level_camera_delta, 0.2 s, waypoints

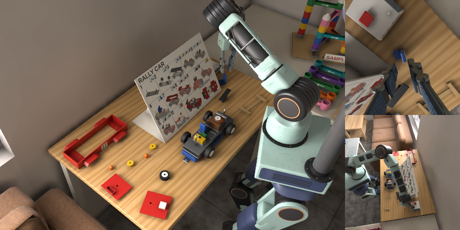R 264 1035 1289, 0 100 -2, 95 0 30, 25. Base. Camera 1138, 1 73 69, 100 -1 0

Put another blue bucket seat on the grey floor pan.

R502510508502502500500
